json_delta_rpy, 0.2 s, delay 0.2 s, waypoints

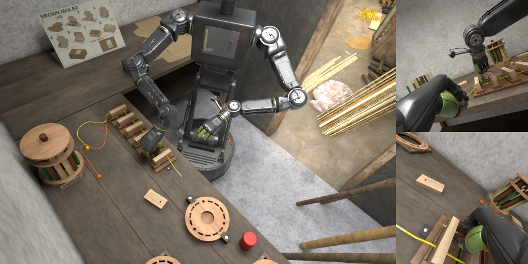R 612 -179 41, 2 4 -100, 81 -58 -1, 5, tips 15 32 124, 15 61 126, 6 43 73, -10 41 64, -22 39 59. L 490 -8 78, 41 -49 -77, -76 28 -58, 0, tips 16 -41 124, 24 -50 125, 6 -50 125, -10 -41 60, -22 -40 55. Base. Camera 1202 59 1001, -63 -6 -77, -20 97 9

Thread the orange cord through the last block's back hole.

{"right": {"position": {"x": -10.1, "y": -15.1, "z": -1.4}, "rotation": {"roll": -1.3, "pitch": 1.2, "yaw": 0.0}, "grip": 0.06, "thumb": {"thumb_x": 0.1, "thumb_y": -0.7, "thumb_z": 0.0}, "index": {"index_x": -0.3, "index_y": 1.2, "index_z": 0.2}, "middle": {"middle_x": 0.0, "middle_y": -0.1, "middle_z": 0.4}, "ring": {"ring_x": 0.0, "ring_y": 0.0, "ring_z": 1.7}, "little": {"little_x": 0.7, "little_y": -0.7, "little_z": 0.8}}, "left": {"position": {"x": -0.4, "y": 0.7, "z": -0.6}, "rotation": {"roll": 0.1, "pitch": 0.8, "yaw": 0.0}, "thumb": {"thumb_x": 0.3, "thumb_y": -2.0, "thumb_z": -1.2}, "index": {"index_x": -0.3, "index_y": 1.7, "index_z": -0.6}, "middle": {"middle_x": 0.7, "middle_y": 1.2, "middle_z": 0.3}, "little": {"little_x": 0.6, "little_y": 0.2, "little_z": -0.9}}, "base": {"forward": -0.1, "left": 0.0, "turn_left": 0.0}}
